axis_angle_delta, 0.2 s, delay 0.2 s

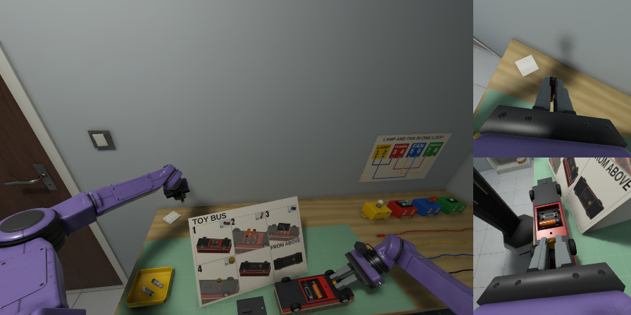R 552 -129 86, -41 63 -66, 83 55 0, 16. L 576 541 186, 43 28 -86, 70 -70 12, 12. Base. Camera 130 40 720, 80 38 -47, 43 -90 0

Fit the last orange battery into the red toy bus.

right position: 0.0 -0.1 -0.6; rotation: -0.90 -0.39 0.19 0.5; gripper: 0.0
left position: -1.0 -10.8 7.6; rotation: 0.29 0.20 -0.94 35.9; gripper: 0.0
base: 0.0 0.0 0.0
